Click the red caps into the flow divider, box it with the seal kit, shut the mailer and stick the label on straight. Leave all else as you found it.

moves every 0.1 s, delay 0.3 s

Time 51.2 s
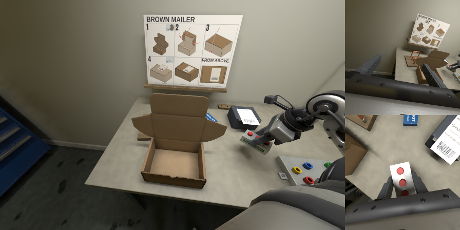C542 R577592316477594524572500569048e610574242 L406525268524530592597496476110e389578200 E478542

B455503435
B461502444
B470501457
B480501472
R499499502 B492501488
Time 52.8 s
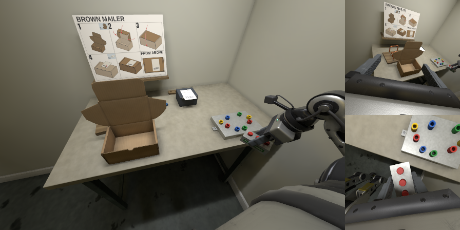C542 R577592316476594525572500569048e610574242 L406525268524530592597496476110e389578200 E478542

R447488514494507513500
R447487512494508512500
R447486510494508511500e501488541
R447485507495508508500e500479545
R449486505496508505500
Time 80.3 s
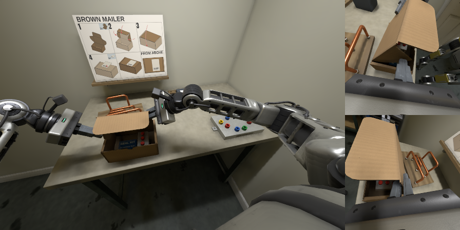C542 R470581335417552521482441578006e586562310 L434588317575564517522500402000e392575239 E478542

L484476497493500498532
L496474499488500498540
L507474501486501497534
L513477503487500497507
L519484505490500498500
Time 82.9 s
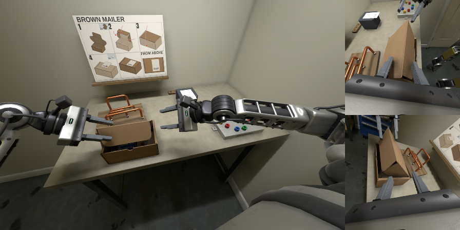C542 R491577330415546526499449586051e607550295 L445582318572560535517534407049e392579232 E478542

R523501521472511512500 L501511494501500500500
R523501522472512513496 L500507495492500499503
R523503523472512513500 L500505496488500498500
R524504524472511513496 L500505496487500498505
R525505527472511513500 L501506494484500498500
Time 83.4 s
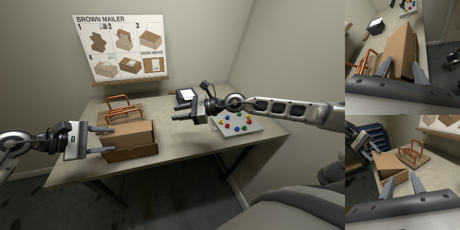C542 R503577340410538522524501597038e613545290 L445588314570556544516548414058e393582224 E478542

R525507530473512514495 L501508493482500497500
R526510534473512514500 L501509495481500496500
R527513537473512514500 L501508496482500497500
R527515541473512514500 L501507499484500497500
R527517543473512514500e486519512 L500507500487500498500
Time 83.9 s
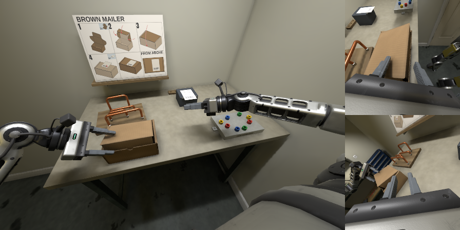C542 R516580355407527525536554576029e613548288 L445592312573562528518522404063e392580230 E478542

R526519544474512514500e483519514 L500506500493500499500
R524519544474512514497e479520517 L500504500
R520519541474511515497e475519519 L500503500
R516517538474511515500
R509514529475510513500
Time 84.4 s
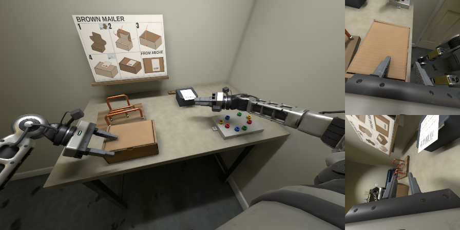C542 R531589377408516534528591531029e604559295 L446595311575564514518500402063e393579235 E478542

R503509520479509512500
R501505510487506507500
hold
hold
R500500500
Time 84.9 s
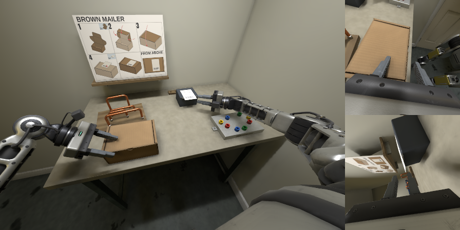C542 R536596393411510544504599486026e595565302 L446595311575564514518500402062e393579235 E478542

R498500501 L500499500
R487502507 L500491500
R477503512 L500482503500500500480
R477502511 L498483515499499501500
R485502508 L496488528499499503473
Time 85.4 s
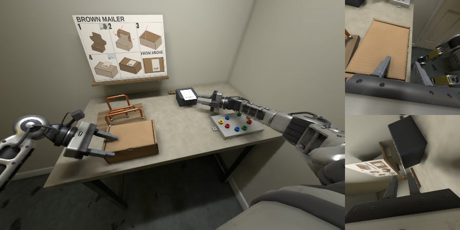C542 R534597394411511545504599484026e593565303 L446594311575564514518500402062e393579235 E478542

R493502504 L496491535499499504500
R498501501500500500474 L496492536499499504479
R500500500 L496492536500498504500
L496492533500498504500
L497495521
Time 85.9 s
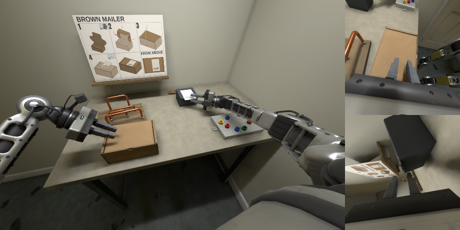C542 R527598398411511545504599484021e587566306 L444587325572568514520499402000e396572249 E478542

R500498500
R500491497504500501500
R501483493507500502500
R503480491508500502500
R501479489508500502500
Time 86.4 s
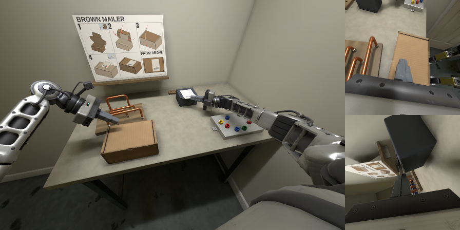C542 R527596397411509545503599486000e588566306 L443585334569571515521500402000e399567257 E478542

R490480478
R479480464501501500500
R472482457499501499500
R469486456
R467489456499499500500
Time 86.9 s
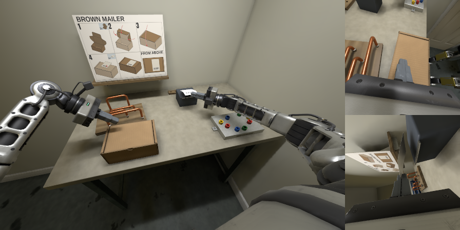C542 R524585387412503547501600496000e599564297 L443585334569571515521500402000e399567257 E478542

R466491456499499500500
R466491456
R466493456
R466494457499500500500
R465495457
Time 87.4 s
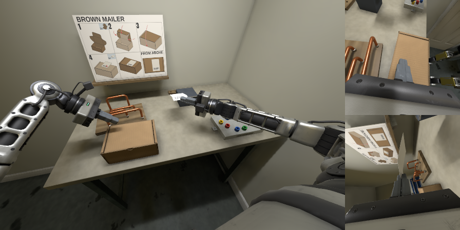C542 R506579364412505547502600494000e606563289 L443585334569571515521500402000e399567257 E478542

R465497458
R464499458
R464500459500499500500
R463502459
R461504461
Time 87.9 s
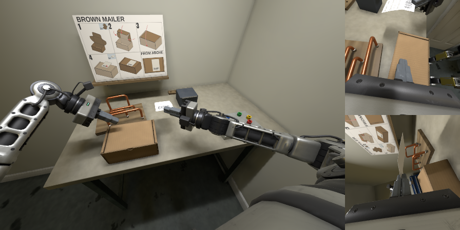C542 R487577340412505547502600493000e602574285 L443585334569571515521500402000e399567257 E478542

R461507463
R465513468
R471518474500500501500
R483512486
R494504495
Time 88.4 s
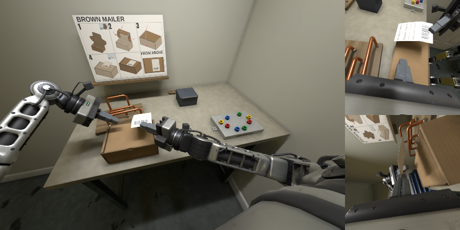C542 R467580320412505547502600493000e585591281 L443585334569571515521500402000e399567257 E478542

hold
hold
hold
hold
R500510500497500499500
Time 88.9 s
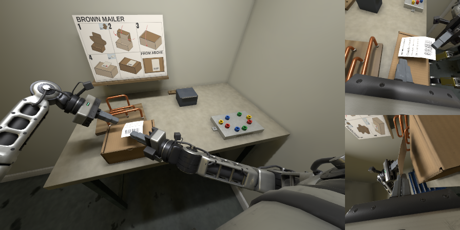C542 R462584317412504547501600493000e580595277 L443585334569571515521500402000e399567257 E478542

R500520500494500499500 L503500501
R500520500494500499500 L518502504
R500514500495500499500 L534504508e516507511
R500510500 L540510509e520509511
R501507501 L536516508e518509508
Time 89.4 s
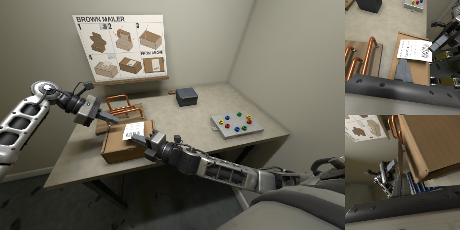C542 R463590317412508546503599487000e581596275 L446585335569570515521500402000e401567258 E478542

R500503500499500500500 L520519504e512508503
L506519501
L499516500
L498513499
L498507500
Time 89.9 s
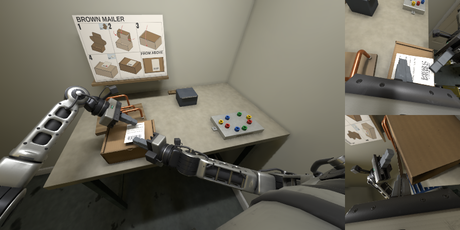C542 R462593317412510546503599484000e581596275 L460593338569571515521500402000e408572261 E478542

R500499500500500500513
R500497500
R502495499
R510494495
R519494491
